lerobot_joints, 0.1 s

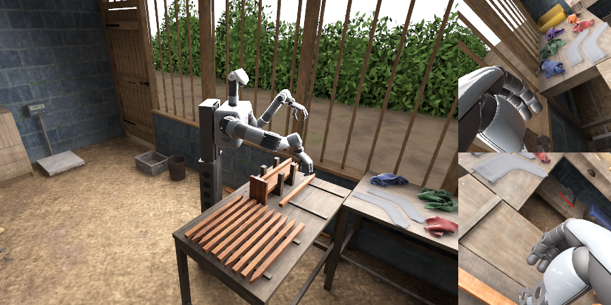R joints 80 51 -95 118 50 -81 118, 539 -67 973, -9 4 -99, 90 -43 -10, 32, tips 17 23 124, 26 71 125, 6 72 125, -15 71 121. L joints 8 37 28 136 52 -99 6, 479 377 1169, 19 -4 -98, -96 18 -20, 32, tips 17 -23 123, 26 -71 125, 6 -71 124, -15 -72 121. Torso joints 728. Base. Camera 460 -1590 1815, -24 87 -44, 96 27 0
{"right_j1.pos": 80.0, "right_j2.pos": 50.8, "right_j3.pos": -94.5, "right_j4.pos": 117.8, "right_j5.pos": 50.0, "right_j6.pos": -81.4, "right_j7.pos": 118.1, "right_grip.pos": 33, "right_thumb_x.pos": 16.5, "right_thumb_y.pos": 22.8, "right_thumb_z.pos": 123.8, "right_index_x.pos": 25.7, "right_index_y.pos": 71.0, "right_index_z.pos": 124.6, "right_middle_x.pos": 5.6, "right_middle_y.pos": 71.6, "right_middle_z.pos": 124.9, "right_ring_x.pos": -14.7, "right_ring_y.pos": 70.9, "right_ring_z.pos": 121.0, "left_j1.pos": 7.9, "left_j2.pos": 37.3, "left_j3.pos": 27.8, "left_j4.pos": 135.7, "left_j5.pos": 52.4, "left_j6.pos": -99.4, "left_j7.pos": 6.2, "left_grip.pos": 33, "left_thumb_x.pos": 16.6, "left_thumb_y.pos": -22.6, "left_thumb_z.pos": 123.3, "left_index_x.pos": 25.7, "left_index_y.pos": -70.9, "left_index_z.pos": 124.6, "left_middle_x.pos": 5.6, "left_middle_y.pos": -71.2, "left_middle_z.pos": 124.1, "left_ring_x.pos": -14.8, "left_ring_y.pos": -72.0, "left_ring_z.pos": 121.1, "t1.pos": 727.8, "forward.pos": 0.0, "left.pos": 0.0, "turn_left.pos": 0.0}

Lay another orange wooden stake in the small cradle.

{"right_j1.pos": 75.9, "right_j2.pos": 48.0, "right_j3.pos": -96.9, "right_j4.pos": 112.3, "right_j5.pos": 50.0, "right_j6.pos": -74.7, "right_j7.pos": 117.2, "right_grip.pos": 33, "right_thumb_x.pos": 16.7, "right_thumb_y.pos": 23.0, "right_thumb_z.pos": 123.8, "right_index_x.pos": 25.6, "right_index_y.pos": 71.0, "right_index_z.pos": 124.5, "right_middle_x.pos": 5.6, "right_middle_y.pos": 71.5, "right_middle_z.pos": 124.9, "right_ring_x.pos": -14.6, "right_ring_y.pos": 70.8, "right_ring_z.pos": 120.9, "left_j1.pos": 8.2, "left_j2.pos": 37.5, "left_j3.pos": 28.0, "left_j4.pos": 135.7, "left_j5.pos": 52.7, "left_j6.pos": -99.6, "left_j7.pos": 6.3, "left_grip.pos": 34, "left_thumb_x.pos": 16.7, "left_thumb_y.pos": -22.2, "left_thumb_z.pos": 123.3, "left_index_x.pos": 25.3, "left_index_y.pos": -71.2, "left_index_z.pos": 124.7, "left_middle_x.pos": 5.6, "left_middle_y.pos": -71.4, "left_middle_z.pos": 124.2, "left_ring_x.pos": -15.2, "left_ring_y.pos": -72.3, "left_ring_z.pos": 121.2, "t1.pos": 726.2, "forward.pos": 0.0, "left.pos": 0.0, "turn_left.pos": 0.0}
